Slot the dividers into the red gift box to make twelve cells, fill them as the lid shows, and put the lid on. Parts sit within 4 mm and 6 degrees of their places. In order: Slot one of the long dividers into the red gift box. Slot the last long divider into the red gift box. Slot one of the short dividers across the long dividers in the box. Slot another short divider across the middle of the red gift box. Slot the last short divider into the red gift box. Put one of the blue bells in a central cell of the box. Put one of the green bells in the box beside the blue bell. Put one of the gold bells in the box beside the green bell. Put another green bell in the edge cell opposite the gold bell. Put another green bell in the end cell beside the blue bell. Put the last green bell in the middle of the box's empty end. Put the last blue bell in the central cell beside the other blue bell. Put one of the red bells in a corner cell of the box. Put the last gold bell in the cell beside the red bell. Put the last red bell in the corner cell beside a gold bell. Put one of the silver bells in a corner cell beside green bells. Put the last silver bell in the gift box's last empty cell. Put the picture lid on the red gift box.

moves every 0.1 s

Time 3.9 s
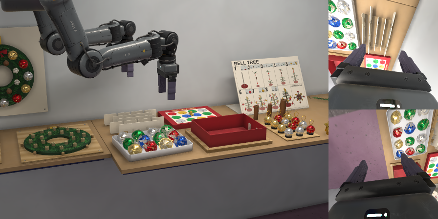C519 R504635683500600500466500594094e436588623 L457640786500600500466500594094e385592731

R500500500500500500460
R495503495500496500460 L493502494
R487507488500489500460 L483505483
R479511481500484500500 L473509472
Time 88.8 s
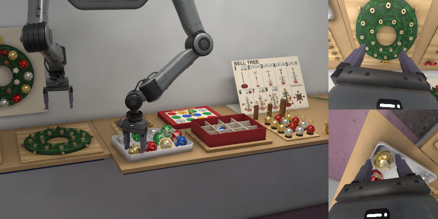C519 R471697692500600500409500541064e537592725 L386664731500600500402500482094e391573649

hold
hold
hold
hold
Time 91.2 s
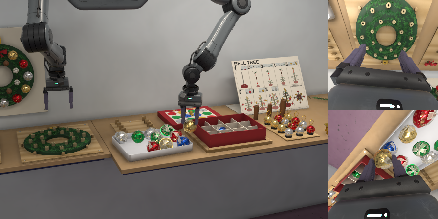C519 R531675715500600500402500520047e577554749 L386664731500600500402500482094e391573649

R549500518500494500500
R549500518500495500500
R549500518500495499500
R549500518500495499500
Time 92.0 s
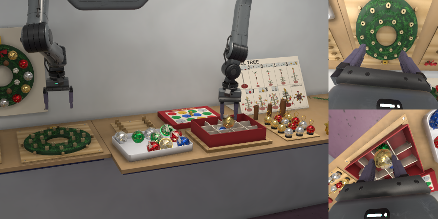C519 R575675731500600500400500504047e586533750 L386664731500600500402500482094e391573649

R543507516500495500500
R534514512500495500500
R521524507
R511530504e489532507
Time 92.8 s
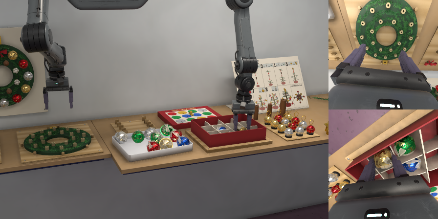C519 R589690735500600500400500499047e580547752 L386664731500600500402500482094e391573649

hold
hold
R500500501
hold
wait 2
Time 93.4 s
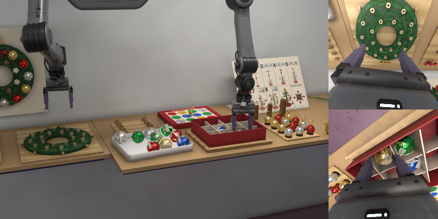C519 R588690736500600500400500499062e580547752 L386664731500600500402500482094e391573649

R499486500
R496474500
R488475502501502499500
R475484503502504500503
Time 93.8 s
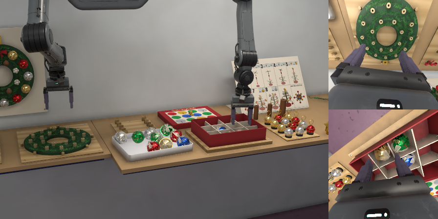C519 R586682736501600500400501500062e584538751 L386664732500600500402500482094e391573649

R460494505504506500500
R452500507505507499500
R447503507504507499500
R446503507504508499500e493517506
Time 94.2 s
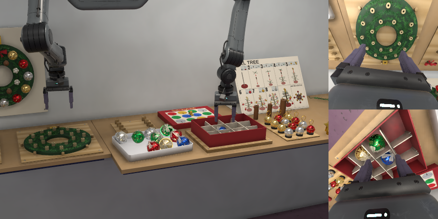C519 R566681738502600506401501510065e583539751 L386664731500600500402500482094e391573649

R447503507505508499500e491521507
R447503507505508499500
R447503507505508499500
R448503507505507499500
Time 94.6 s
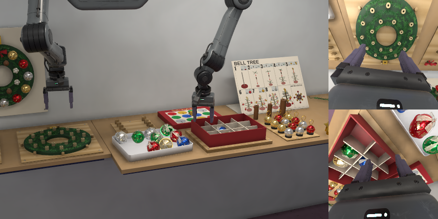C519 R543682741505599513403502522065e579549754 L386664731500600500402500482094e391573649

R448503507504507499500
R447503507504508499500e480531506
R447503507505508499500e476533506
R448503507505507499500e474534503
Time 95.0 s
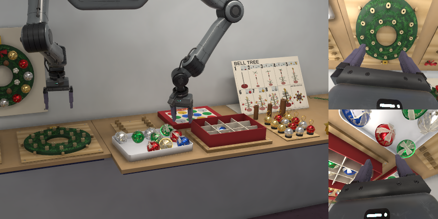C519 R519683744508598519406501534065e570563756 L386664732500600500402500482094e391573649

R454503506504506499500e475530501
R462502505503505500500e477525501
R478501503502503500500
hold
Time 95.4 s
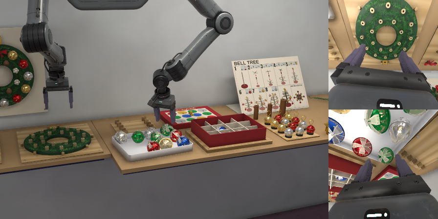C519 R503684746511597523409500541065e561574756 L386664731500600500402500482094e390573649

hold
hold
R500501506495500503500
R501502512489500506500e521482486
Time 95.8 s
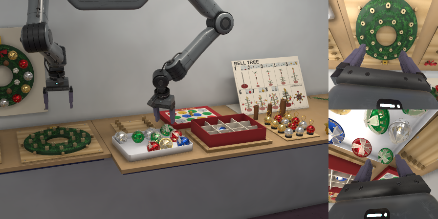C519 R502685747509597520409500541065e563572755 L386664731500600500402500482094e391573649

R505502515485500507500e519483488
R505504511484500507500
R503511509489501505500
R502520505
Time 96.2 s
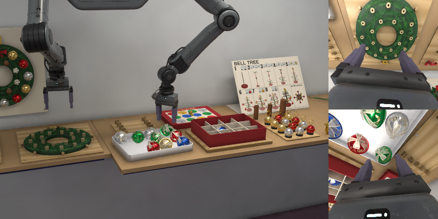C519 R504687753500600501409500541065e567568753 L386664732500600500402500482094e391573649

R500525501
R500524500
R500516501
hold
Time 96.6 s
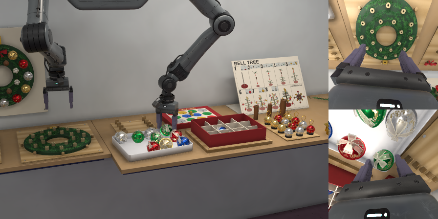C519 R504697753500600500409500542065e563573752 L386664731500600500402500482094e391573649

hold
R501500500500500500478
hold
hold
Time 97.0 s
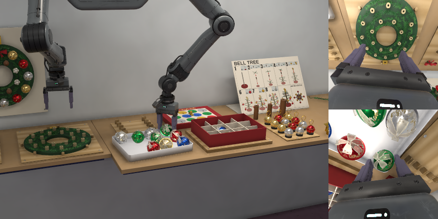C519 R504697753500600500409500542056e563573752 L386664731500600500402500482094e391573649

hold
hold
hold
R500486500500500500490
R500471500
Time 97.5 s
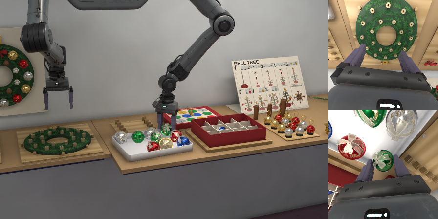C519 R504695753500600500409500542055e564572752 L386664731500600500402500482094e391573649

R505462501
R509459502500499500500e521472505
R520465504500494500500
R531475506500489500500
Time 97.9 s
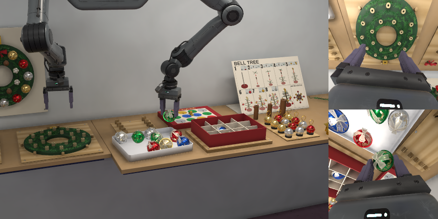C519 R509678754500600500408500538055e573560754 L386664732500600500402500482094e391573649

R540487508500486500500
R546496510500485500500
R549499510500485500500
R550500509500485500500
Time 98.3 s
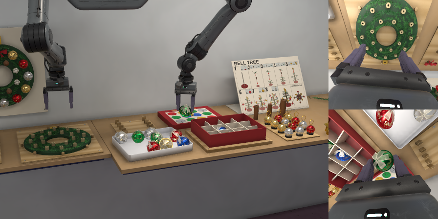C519 R528675758500600500401500517055e580546753 L386664732500600500402500482094e391573649

R549500510500485500500
R549500510500484499500
R550500510500484499500
R550500509500485500500
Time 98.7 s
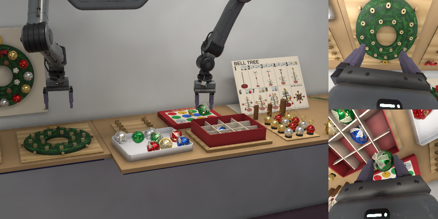C519 R550675763500600500400500492055e584537753 L386664731500600500402500482094e391573649

R549500509500485500500
R548502509500485500500
R541508509500486500500
R533515507500489500500
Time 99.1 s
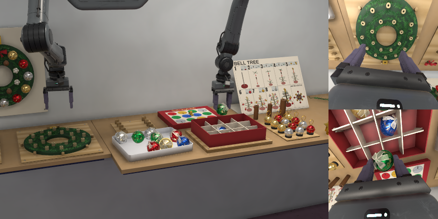C519 R571676767500600500405500470055e585534752 L386664731500600500402500482094e391573649

R519524504500494499500
R510529502500498499500
R503527501e490525505
R501520500500500500510
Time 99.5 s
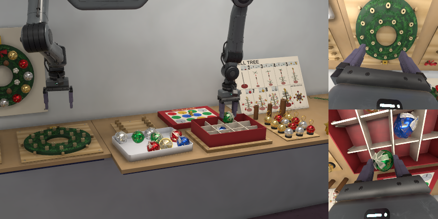C519 R577688768500600500406500465055e581544753 L386664731500600500402500482094e391573649

R500510501500500500509
hold
R500500500
R500500500
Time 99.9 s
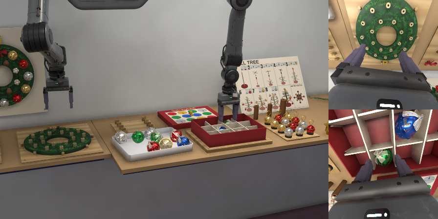C519 R577690768500600500406500465064e580546754 L386664732500600500402500482094e391573649

hold
hold
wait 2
R499487500
R497476498
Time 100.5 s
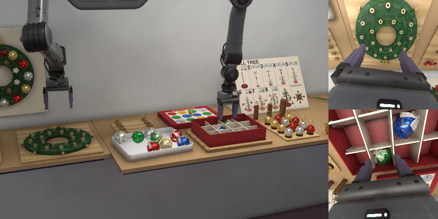C519 R576687768500600500406500465064e581544754 L386664731500600500402500482094e391573649

R491476495500501500500
R481483490500502500500
R469492485500503500500
R460499481500504500500
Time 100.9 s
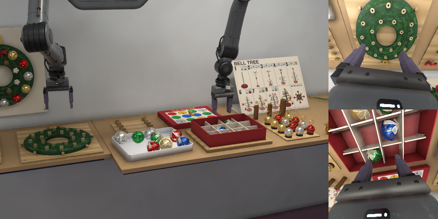C519 R566680763500600500405500468064e584537752 L386664731500600500402500482094e391573649

R455503478500504501500
R455503477500504501500
R456503477500504500500
R455503477500504500500
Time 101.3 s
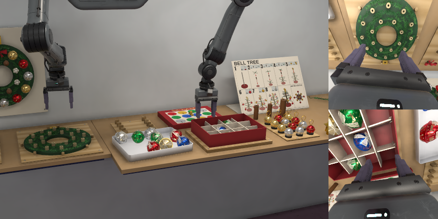C519 R546682753500600500403500474064e582542751 L386664731500600500402500482094e391573649

R455503477500504500500
R456503477500504500500e491522499
R455503477500504500500e489524499
R455503478500504500500e488525496
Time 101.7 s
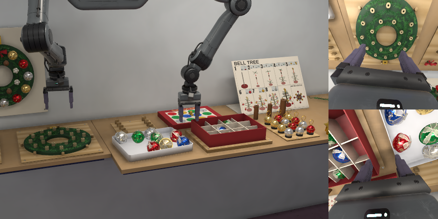C519 R527683742500600500402500480064e578552750 L386664732500600500402500482094e391573649

R455502477500504500500e486527494
R456502477500504500500e485528493
R456503477500504500500e482529492
R457503477500504500500e480528491
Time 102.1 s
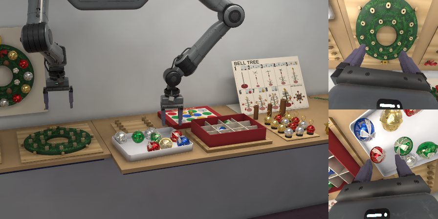C519 R507684732500600500401500487064e572564747 L386664731500600500402500482094e390573649

R461502480500504500500e480525491
R468502484500503500500e483521493
R482501491
R494500497
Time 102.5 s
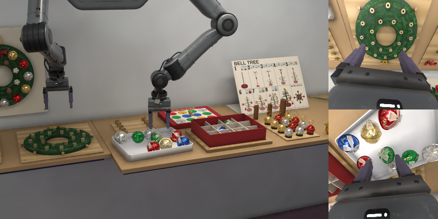C519 R496685726500600500400500490064e565573744 L386664731500600500402500482094e391573649

hold
hold
R495505504
R491510507
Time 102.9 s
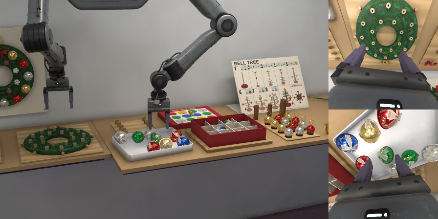C519 R495686727500600500400500490064e564574744 L386664731500600500402500482094e391573649

R492517505
R497522502
R500522500
R500519500
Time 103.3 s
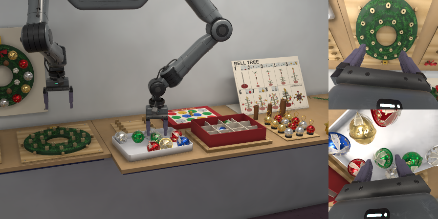C519 R493695728500600500400500490064e559579743 L386664731500600500402500482094e391573649

R500511500
hold
hold
R500500500500500500479
hold
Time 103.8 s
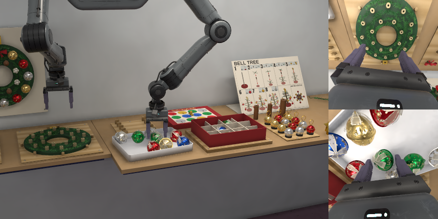C519 R493697728500600500400500490064e558580742 L386664731500600500402500482094e391573649

hold
hold
hold
hold
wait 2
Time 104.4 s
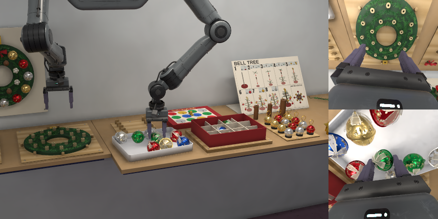C519 R493697728500600500400500490053e558580742 L386664731500600500402500482094e391573649

R500485500
R501469500e515486506
R507460501
R511458503500499500500
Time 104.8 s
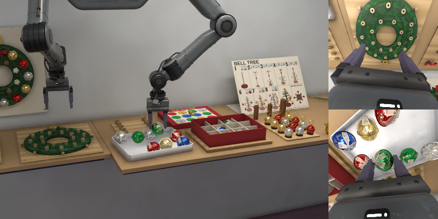C519 R495683728500600500401500490053e563574744 L386664732500600500402500482094e391573649

R514468503500493500500
R516481503500487500500
R518490504500483500500
R521494504500482500500
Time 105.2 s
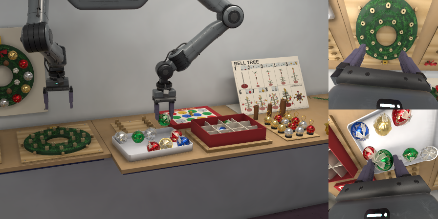C519 R502675730500600500405500470053e571565747 L386664731500600500402500482094e391573649

R523497505500482500500
R525499505500481500500
R526500505500481500500
R527500505500482500500
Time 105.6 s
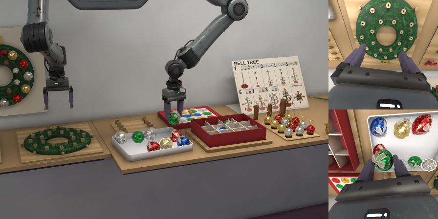C519 R513675732500600500417500444053e575558750 L386664731500600500402500482094e391573649

R527500506500482500500e508483507
R527500505500482500500
R526500506500482500500
R526500505500482500500
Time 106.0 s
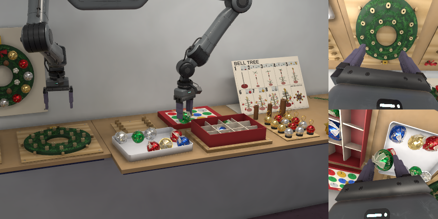C519 R525675735500600500436500423053e579550752 L386664731500600500402500482094e391573649

R526500505500482500500
R526500506500481500500
R526500506500481500500
R526500505500482500500
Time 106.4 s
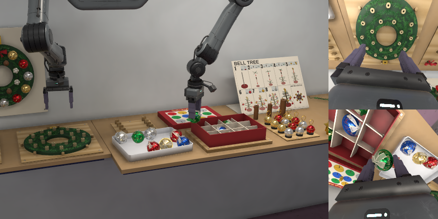C519 R537675737500600500461500408053e582543752 L386664732500600500402500482094e391573649

R525501504500482500500
R523503505500482500500
R521507505500483500500
R517511504500485500500
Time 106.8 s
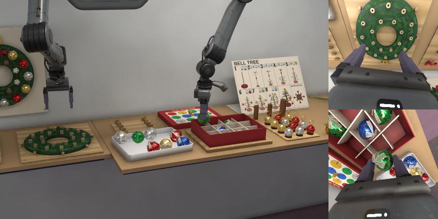C519 R547677739500600500487500401053e583540752 L386664732500600500402500482094e391573649

R513521502500490500500
R509530502
R505529501
R502522501501500500510
